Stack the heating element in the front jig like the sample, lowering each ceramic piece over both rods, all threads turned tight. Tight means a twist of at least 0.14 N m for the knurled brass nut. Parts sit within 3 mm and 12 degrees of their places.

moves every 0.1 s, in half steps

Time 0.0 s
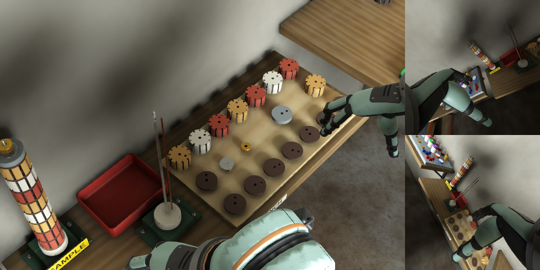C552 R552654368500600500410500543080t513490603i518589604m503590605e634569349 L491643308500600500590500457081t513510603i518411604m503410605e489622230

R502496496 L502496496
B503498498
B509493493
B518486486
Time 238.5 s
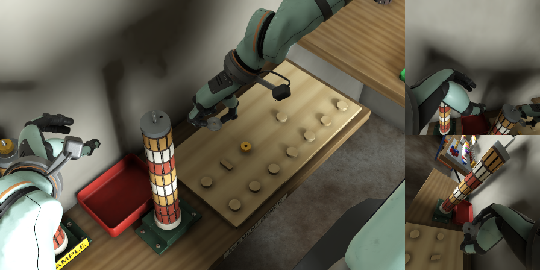C552 R499687404500600501403500477014t515520591i514556592m506537553e583614439 L455641362551557564578500437040t513487604i518435605m504434605e462667264

R478398471498520500500
R478398471498522500500
R478398469500522500500
R476400469500520500500
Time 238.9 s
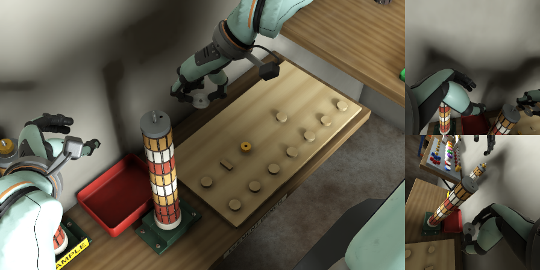C552 R494664398500600500400500493014t513520591i514556592m506537553e579600436 L455641362551557564578500437040t513487604i518435605m504434605e462667264

R470404464500520500500
R465414457500518500500
R455448444500512500500
R446484435
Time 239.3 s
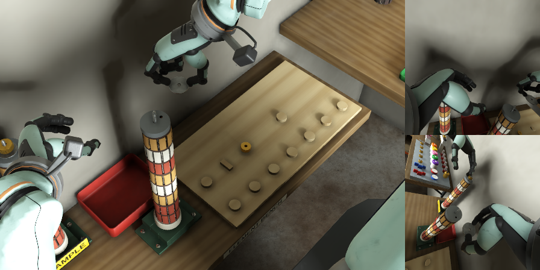C552 R485647388501600500400501506014t513520591i514556592m506537553e569588428 L455641361551557564578500437040t513487604i518435605m504434605e462667264

R456506448e442498466
R474516468500500502500
R492510487
hold
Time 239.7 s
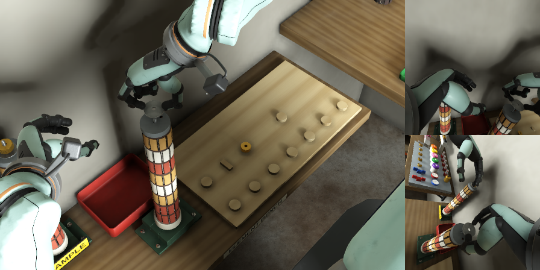C552 R478650380501600500400501507014t513520591i514556592m506537553e559588423 L455641361551557564578500437040t513487604i518435605m504434605e462667264

hold
hold
hold
hold
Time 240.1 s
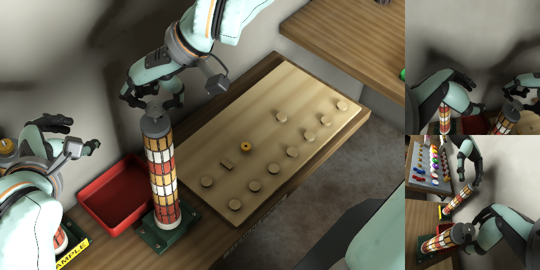C552 R478650380500600500400500507014t513520591i514556592m506537553e559588423 L455641361551557564578500437040t513487604i518435605m504434605e462667264

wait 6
R504498501
hold
hold
hold
R502498500
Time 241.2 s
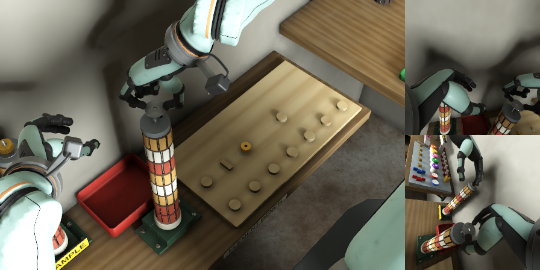C552 R478650380500600500400500507014t513520591i514556592m506537553e559588423 L455641361551557564578500437040t513487604i518435605m504434605e462667264

R502500500
R502504498
R502508498
R502508500
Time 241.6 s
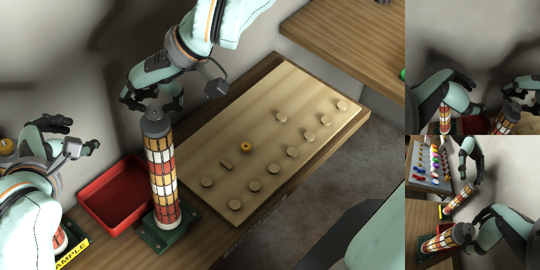C552 R478652380500600500400500507014t513520591i514556592m506537553e559589423 L455641361551557564578500437040t513487604i518435605m504434605e462667264

R504508501
R504506501
hold
hold
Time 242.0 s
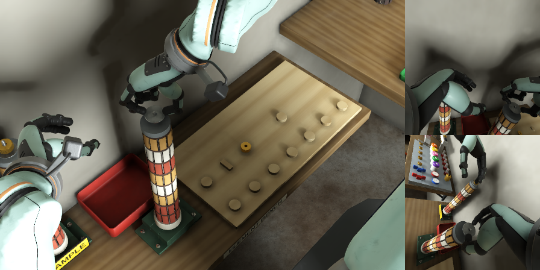C552 R478653380500600500400500507014t513520591i514556592m506537553e559590423 L455641361551557564578500437040t513487604i518435605m504434605e462667264

hold
R504500499
R504504499
R504506501
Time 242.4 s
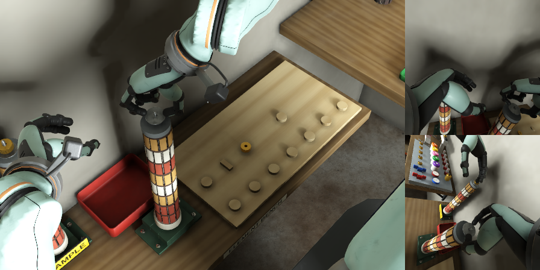C552 R478654380500600500400500507014t513520591i514556592m506537553e558591423 L455641361551557564578500437040t513487604i518435605m504434605e462667264

R502506500
R502506498
R504506499
R504506501
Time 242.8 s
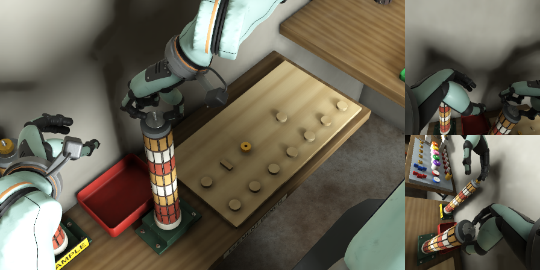C552 R478656380500600500400500507014t513520591i514556592m506537553e558592423 L455641361551557564578500437040t513487604i518435605m504434605e462667264

R504508501
hold
hold
Rt501504498
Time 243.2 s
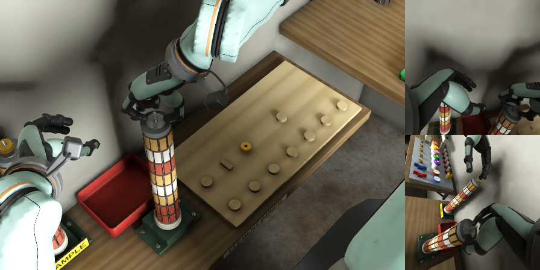C552 R478657380500600500400500507014t513520591i514556592m506537553e558593423 L455641361551557564578500437040t513487604i518435605m504434605e462667264

Rt500502499i501496499
Rt499500500i500501500
Rt500499500
Rt500498500i500502500
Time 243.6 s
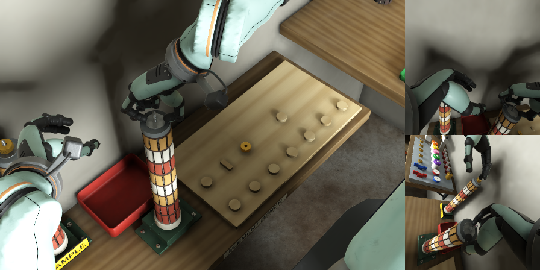C552 R478657380500600500400500507014t513520591i514556592m506537553e558593423 L455641361551557564578500437040t513487604i518435605m504434605e462667264

Rt500497500i500503500
Rt500495500i499506500m500499503
R502498500t500497499m500500505
Rm500500505
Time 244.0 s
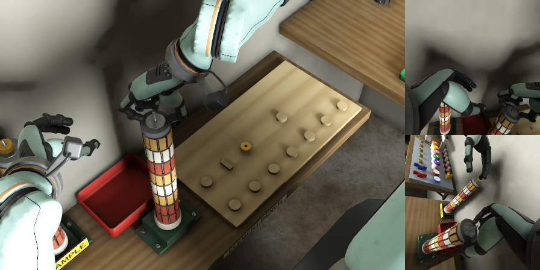C552 R478657380500600500400500507021t513516591i514562592m506537556e558593423 L455641361551557564578500437040t513487604i518435605m504434605e462667264

Rm500500505
Rt501500500i500501500m500500505
R504484501
R504462501
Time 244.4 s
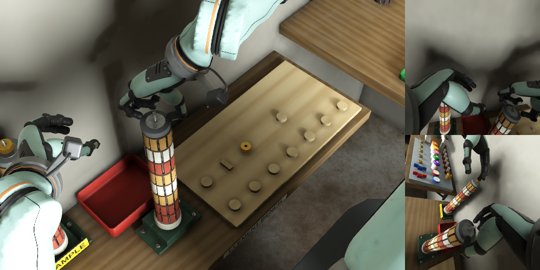C552 R478655380500600500400500507022t514516591i514563592m506537561e558592423 L455641361551557564578500437040t513487604i518435605m504434605e462667264

R518450514500502500500
R539452539500506500500m500500501
R557472562500508500500
R567498573500508500500
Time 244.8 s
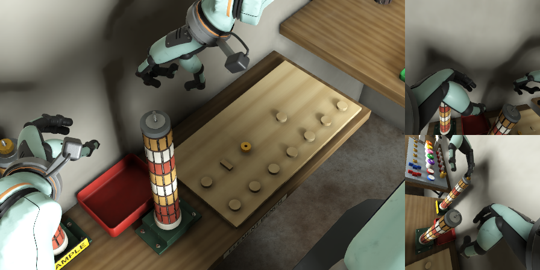C552 R485648388500600500401500511022t514515591i514563592m506537562e568587428 L455641361551557564578500437040t513487604i518435605m504434605e462667264

R564530569500510500500
R553560557500512500500
R542578546500510498500
R537586539500510498500
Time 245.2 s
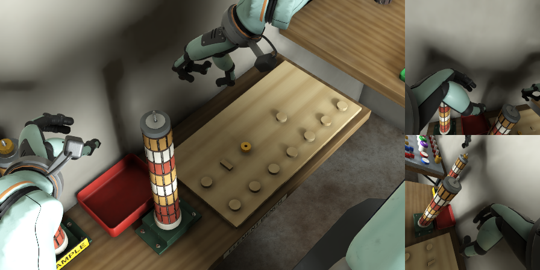C552 R497659401500600500402500518022t514515591i514563592m506537562e581594435 L455641362551557564578500437040t513487604i518435605m504434605e462667264

R536590537500510500500
R536590537500510500500e524556517
R536590537500510500500e521556513
R536590537502510500500e523560511
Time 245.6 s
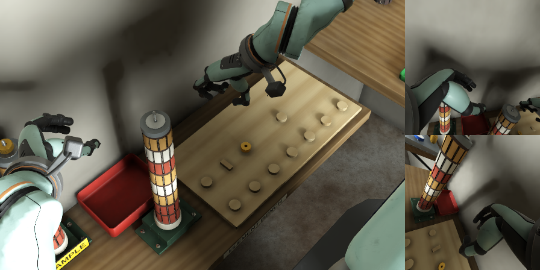C552 R505683411500600500404500527022t514515591i514563592m506537562e586607439 L455641361551557564578500437040t513487604i518435605m504434605e462667264

R534590537502510500500
R534588537500510500500
R536590537500510500500
R536590537500510500500
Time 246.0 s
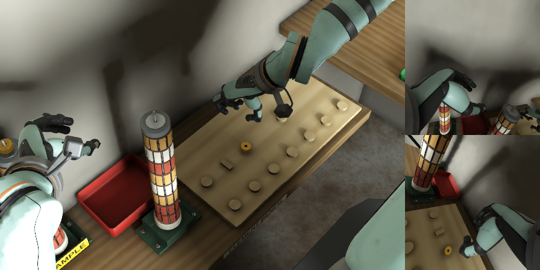C552 R513704419500600500406500534022t514515591i514563592m506537562e592621440 L455641361551557564578500437040t513487604i518435605m504434605e462667264

R534588535500510500500
R532584534502510500500e517554494
R527568528502508500500e511542493
R520546519e509530495
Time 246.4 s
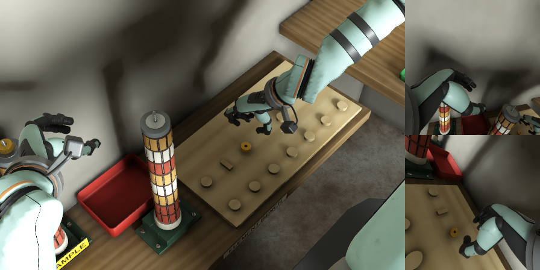C552 R518720426500600500408500540022t514515591i514563592m506537562e597633439 L455641362551557564578500437040t513487604i518435605m504434605e462667264

R511524509500502502500e504518497
hold
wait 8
R500498498
hold
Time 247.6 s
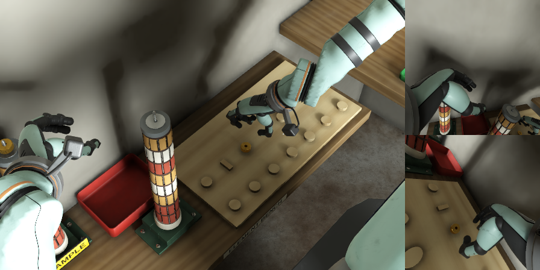C552 R519723427500600500409500540022t514515591i514563592m506537562e598635439 L455641362551557564578500437040t513487604i518435605m504434605e462667264

hold
R500498498
R497508490
R492520483
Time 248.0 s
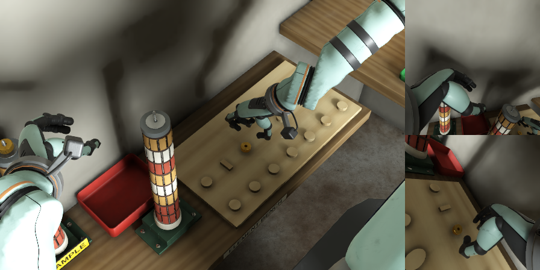C552 R519725426500600500409500541022t514515591i514563592m506537562e597637438 L455641362551557564578500437040t513487604i518435605m504434605e462667264

R492532483
R494536485
R497530492
R500520498
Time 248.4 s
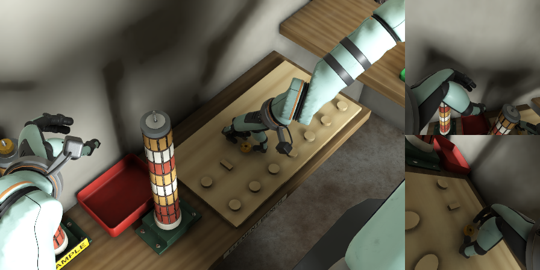C552 R517733423500600500409500540022t514515591i514563592m506537562e594643436 L455641362551557564578500437040t513487604i518435605m504434605e462667264

R502510498
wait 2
Rt500503500i500497500
Rt501509500i501491500
Rt501512500i502488500
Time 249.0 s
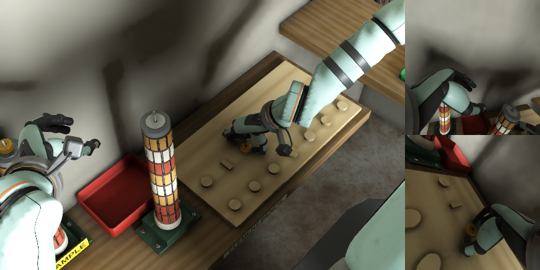C552 R517734423500600500409500540017t514518591i514560592m506537562e594645436 L455641362551557564578500437040t513487604i518435605m504434605e462667264

Ri501494500
Rt500507500i500495500
Rt499495499i500498499
Rt500496498i501495497m500500498
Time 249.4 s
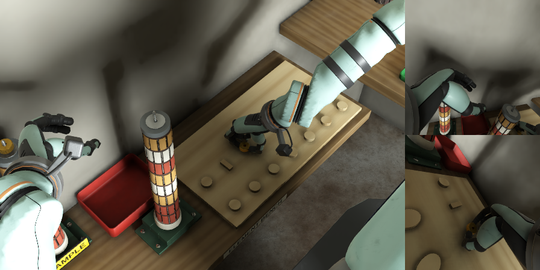C552 R517734423500600500409500540008t514525592i514555593m506537562e594645436 L455641361551557564578500437040t513487604i518435605m504434605e462667264

Rt500499497i501493496m500500497
R502496498t501503498i501495497
R502486498t501506498i501495499m500500497
R502476498m500500497
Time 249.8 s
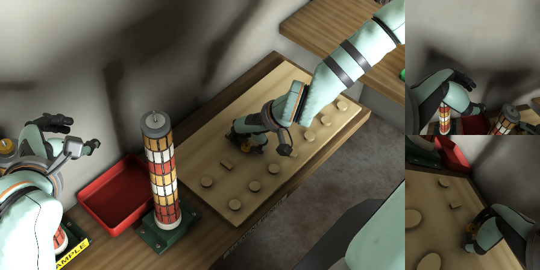C552 R517733423500600500409500540009t515522590i515551590m506537560e595644436 L455641362551557564578500437040t513487604i518435605m504434605e462667264

R500464500t500505499i501494499
R500450498m500500497e498462512
R497428494500496500500i501493497
R490406487500490500500
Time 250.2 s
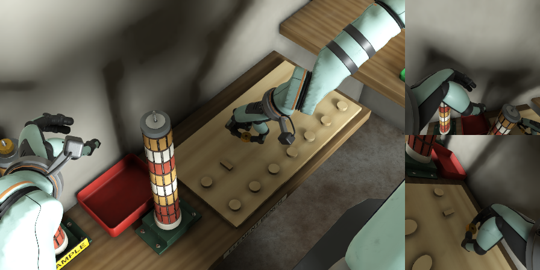C552 R517722423499600500408500539008t515524590i515552592m506537556e595636438 L455641362551557564578500437040t513487604i518435605m504434605e462667264

R481400475500482498500m500500498
R472404466500474498500
R467406461500470500500e469424502
R465408461500468500500m500501498e464420497
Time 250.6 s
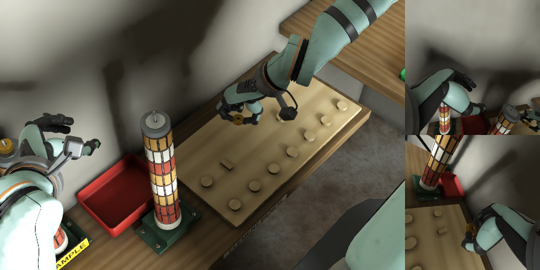C552 R511701416500600500403500522008t515524591i515552592m506537554e592620440 L455641362551557564578500437040t513487604i518435605m504434605e462667264

R465408461500468500500
R467408459498468500500
R467408459498468500500
R467408459500470500500
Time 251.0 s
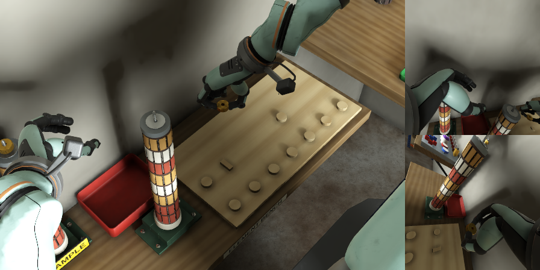C552 R503681408500600500400500498008t515524591i515552592m506538552e585603438 L455641362551557564578500437040t513487604i518435605m504434605e462667264

R467408459500470500500
R467408459500468500500
R467408459500468500500
R465410459498470500500
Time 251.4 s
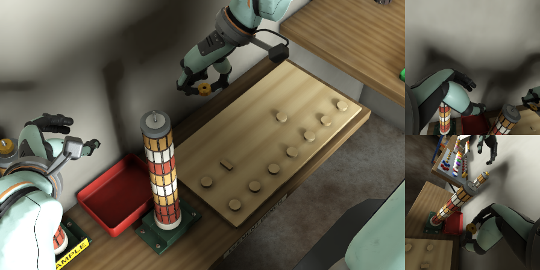C552 R496663400500600501403500477008t515524591i515552592m506538552e580588432 L455641361551557564578500437040t513487604i518435605m504434605e462667264

R461416455498470500500
R456428448500474500500
R449460439500484500500
R446490435
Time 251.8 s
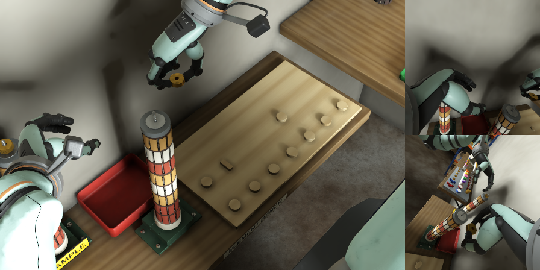C552 R485646388500600501410501457008t515524591i515552592m506538552e570585427 L455641362551557564578500437040t513487604i518435605m504434605e462667264

R458508450e445502471
R476514471500500502500e464502479
R492510487
hold
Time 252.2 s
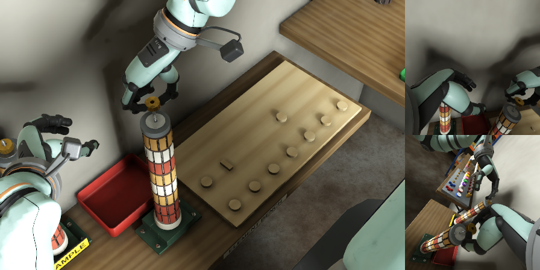C552 R477649380500600501410500456008t515524591i515552592m506538552e561585423 L455641361551557564578500437040t513487604i518435605m504434605e462667264

hold
hold
hold
hold
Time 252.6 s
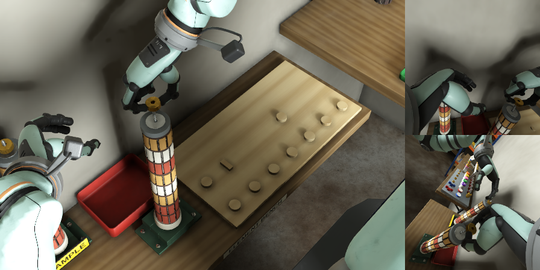C552 R478649380500600500410500456008t515524591i515552592m506538552e561585423 L455641361551557564578500437040t513487604i518435605m504434605e462667264

hold
hold
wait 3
R506498501
hold
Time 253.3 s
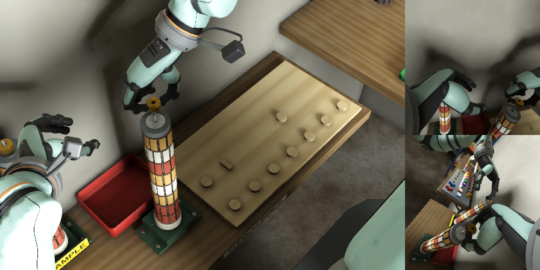C552 R478649380500600500410500456008t515524591i515552592m506538552e562585423 L455641361551557564578500437040t513487604i518435605m504434605e462667264

hold
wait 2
R502500498
R502504498
R502508500t499503498i501492496
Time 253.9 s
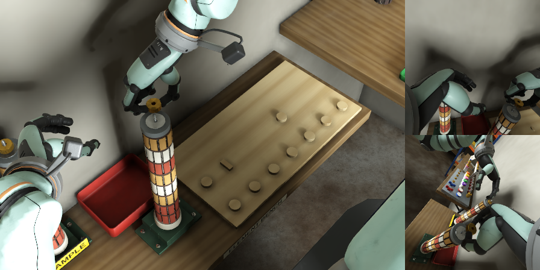C552 R478650380500600500410500456008t515524591i515552592m506538552e561585423 L455641361551557564578500437040t513487604i518435605m504434605e462667264

R504508501
R504508499
R504508499
hold
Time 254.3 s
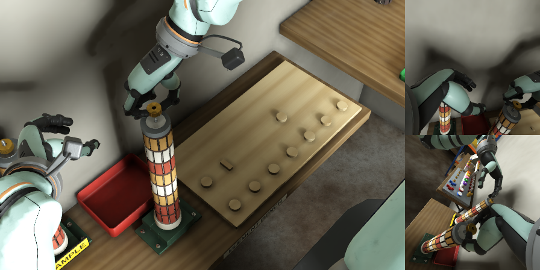C552 R478652380500600500410500456008t514524590i515552592m506538552e561586423 L455641361551557564578500437040t513487604i518435605m504434605e462667264

hold
hold
R504500501
R504502501
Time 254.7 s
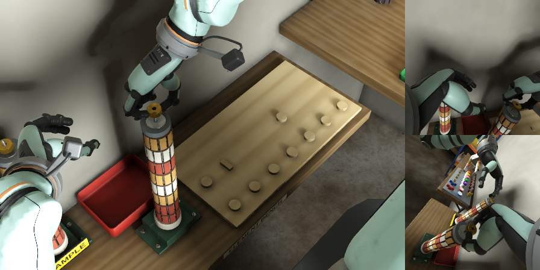C552 R478653380500600500410500456008t514524590i515552592m506538552e561587423 L455641361551557564578500437040t513487604i518435605m504434605e462667264

R504504501
R504504501
R502504500
R502506500
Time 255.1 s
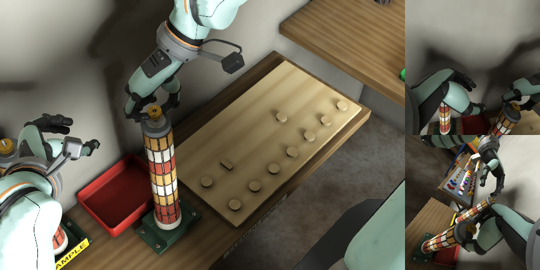C552 R478654380500600500410500456008t514524590i515552592m506538552e560587423 L455641361551557564578500437040t513487604i518435605m504434605e462667264

R504506501
R504504501
R504502499
hold
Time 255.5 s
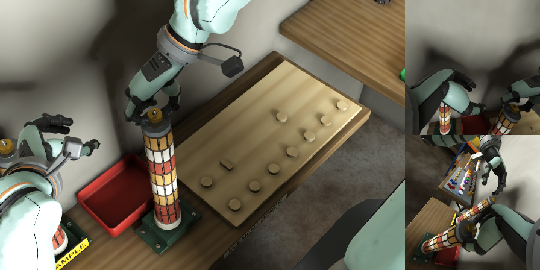C552 R478656380500600500410500456008t514524590i515552592m506538552e560588423 L455641361551557564578500437040t513487604i518435605m504434605e462667264

R504498501
hold
hold
R504498501500522500500
R504498501500558500500
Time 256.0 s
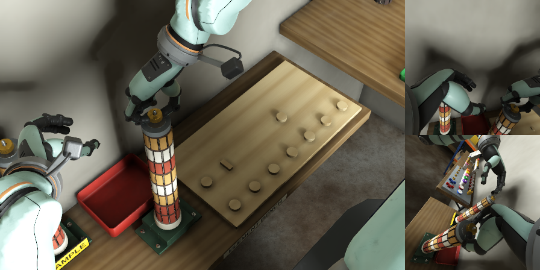C552 R478656380500600500407500463008t514524590i515552592m506538552e560585422 L455641362551557564578500437040t513487604i518435605m504434605e462667264

R504498501500580500500
R504498499500588500500
R504498501500592500500
R504498502500594502500e459462414
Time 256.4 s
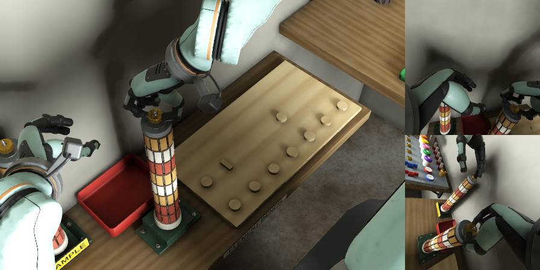C552 R478656380501600500403501526008t514524590i515552592m506538552e554571407 L455641361551557564578500437040t513487604i518435605m504434605e462667264

R504498501500592502500
R504498501500592500500
R506498499500570500500
R506498499502534500500t501503499
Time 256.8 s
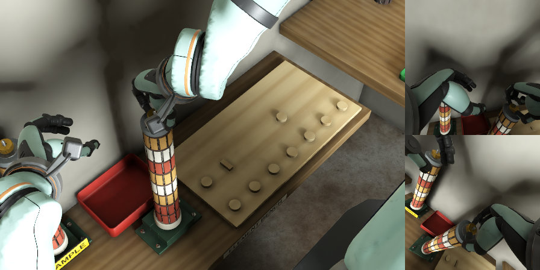C552 R478656380500600500435500576008t514524590i515551592m506538552e547566388 L455641361551557564578500437040t513487604i518435605m504434605e462667264

R504498501
hold
hold
R504494499500496500500i501494497
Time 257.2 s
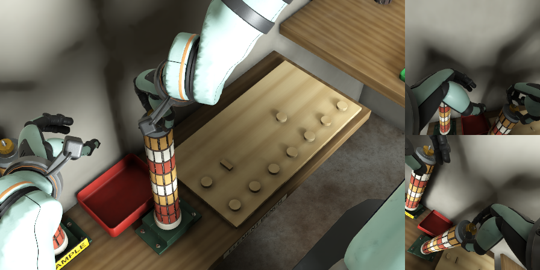C552 R479656380500600500441499581008t515524591i515551592m506538552e546566387 L455641362551557564578500437040t513487604i518435605m504434605e462667265

R502492498500486500500t500501500i500497499
R502492500500456500500t500499500i500500499
R502494502500424500500i500501500
R504496502498410500500t499498499i500501499e540528596
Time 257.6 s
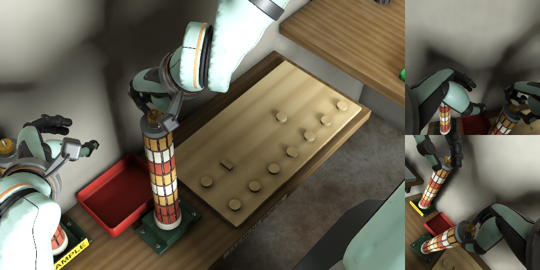C552 R478655380500600501418500558010t515522591i515553592m506538552e550567397 L455641361551557564578500437040t513487604i518435605m504434605e462667264

R504496501498408500500t499498500i500502500
R502496500500408500500t499496500i500503499
R500496498500408502500i500504499
R498496498498408502500t500499500e526584580
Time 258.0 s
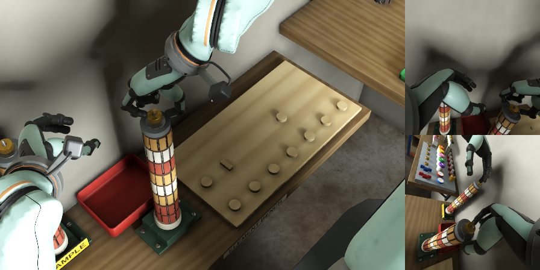C552 R478655380501600501400501491016t514519591i514556592m506538552e558576414 L455641361551557564578500437040t513487604i518435605m504434605e462667264

R500498500498410500500i500503500m500500502
R502498502498408500500m500499505
R502498500498406500500t500501499i500501500
R502498498498406502500m500500505
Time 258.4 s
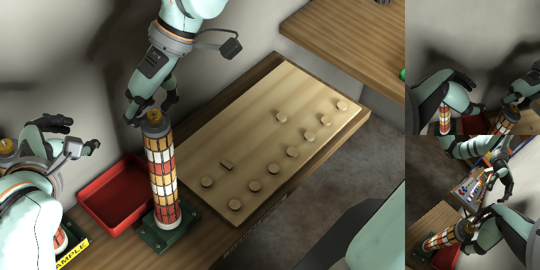C552 R478655380501600501430501429016t514519591i514559591m506537556e558600426 L455641362551557564578500437040t513487604i518435605m504434605e462667264

R503498494498406502500m500500505
R503496494500406500500e441570460
R502496496500410500500m500499503e438570448
R504500499500442500500
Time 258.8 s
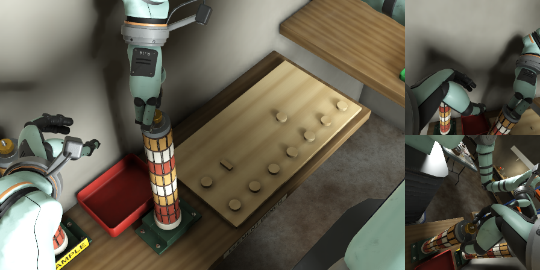C552 R478655380500600500485500401016t514520590i515559591m506537561e547616419 L455641361551557564578500437040t513487604i518435605m504434605e462667264

hold
hold
R506496501502500500500
hold
